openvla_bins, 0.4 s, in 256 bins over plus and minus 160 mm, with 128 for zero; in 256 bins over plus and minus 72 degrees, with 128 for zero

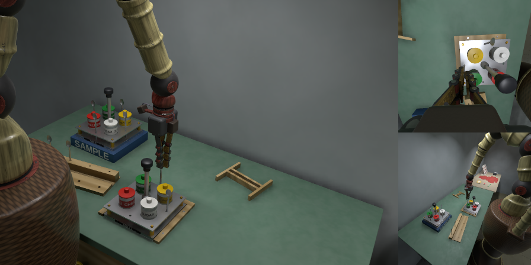R -122 95 1308, -8 87 49, -49 40 -77, 3. Base. Camera 896, 8 -86 -50

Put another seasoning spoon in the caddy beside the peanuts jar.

127 129 129 128 128 128 0 128 128 128
